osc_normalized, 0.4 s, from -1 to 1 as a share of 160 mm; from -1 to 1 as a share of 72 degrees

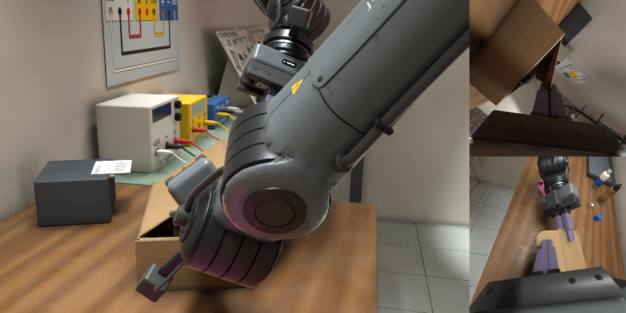R 313 137 161, 21 62 -75, 92 13 37, 0. L 384 176 112, 25 -96 -16, 57 1 82, 7. Base. Camera 301 761 312, 7 -96 -26, -100 -7 0

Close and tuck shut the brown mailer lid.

[0.050, 0.010, -0.181, 0.000, 0.000, 0.000, 1.00, 0.000, 0.000, 0.000, 0.000, 0.000, 0.000, 1.00, 0.000, 0.000, 0.000]
